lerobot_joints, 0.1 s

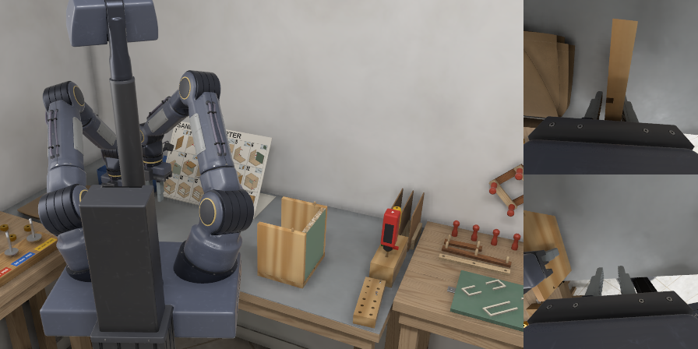R joints -38 52 -3 89 -17 53 71, 438 64 171, -1 0 -100, -39 -92 0, 26. L joints -1 51 -4 89 -26 43 -4, 527 208 80, 0 0 -100, -38 -93 0, 30. Torso joints 581. Base. Camera -1152 -315 1019, 90 2 -43, 2 -100 0
{"right_j1.pos": -37.6, "right_j2.pos": 51.8, "right_j3.pos": -2.9, "right_j4.pos": 88.9, "right_j5.pos": -17.4, "right_j6.pos": 52.8, "right_j7.pos": 70.8, "right_grip.pos": 24, "left_j1.pos": -1.2, "left_j2.pos": 51.0, "left_j3.pos": -4.3, "left_j4.pos": 88.7, "left_j5.pos": -25.6, "left_j6.pos": 42.7, "left_j7.pos": -4.4, "left_grip.pos": 27, "t1.pos": 581.1, "forward.pos": 0.0, "left.pos": 0.0, "turn_left.pos": 0.0}

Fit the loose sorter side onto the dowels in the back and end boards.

{"right_j1.pos": -37.6, "right_j2.pos": 51.8, "right_j3.pos": -2.9, "right_j4.pos": 88.8, "right_j5.pos": -17.3, "right_j6.pos": 52.8, "right_j7.pos": 70.7, "right_grip.pos": 24, "left_j1.pos": -1.0, "left_j2.pos": 51.6, "left_j3.pos": -4.4, "left_j4.pos": 88.6, "left_j5.pos": -25.6, "left_j6.pos": 42.1, "left_j7.pos": -4.4, "left_grip.pos": 0, "t1.pos": 581.0, "forward.pos": 0.0, "left.pos": 0.0, "turn_left.pos": 0.0}
